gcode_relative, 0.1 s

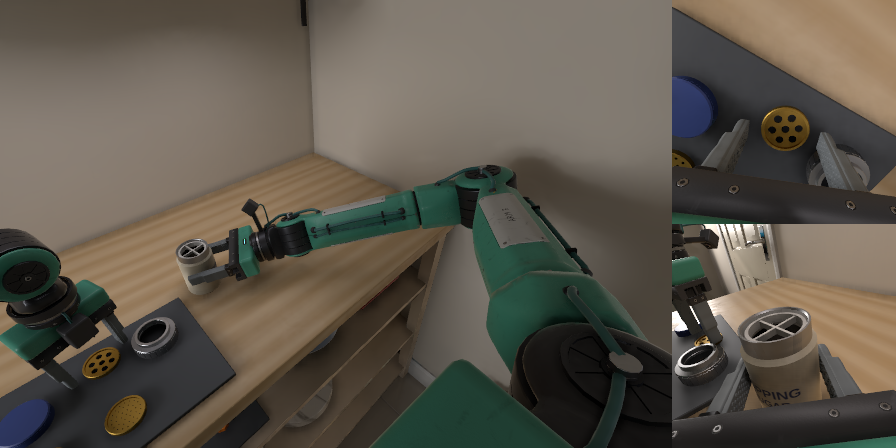R 650 -124 52, 41 90 -18, 91 -41 0, 65. L 571 73 34, 0 -1 -100, 42 -91 1, 72. Base. Camera 122 -56 505, 62 -50 -61, -63 -77 0

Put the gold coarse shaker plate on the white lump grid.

T1 G91 G1 X0.0 Y0.0 Z0.0 A0.0 B0.0 C0.0 S55.0
T2 G91 G1 X0.4 Y-0.2 Z-4.1
